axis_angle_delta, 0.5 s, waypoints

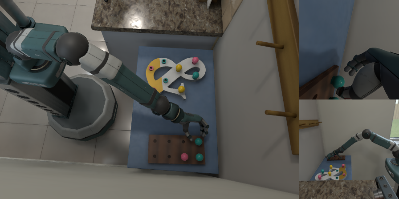R 817 -222 54, 43 -68 -59, 84 54 0, 39, tips 15 20 124, 24 74 125, 7 74 126. Base. Camera 633 -366 895, -5 31 -95, 99 16 0

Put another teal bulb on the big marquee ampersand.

position: 1.0 -1.6 -1.8; rotation: -0.24 -0.55 -0.80 0.8; gripper: 1.1; thumb: 0.0 0.8 0.0; index: 0.0 -1.1 0.0; middle: 0.0 -1.1 0.0
base: 0.0 0.0 0.0
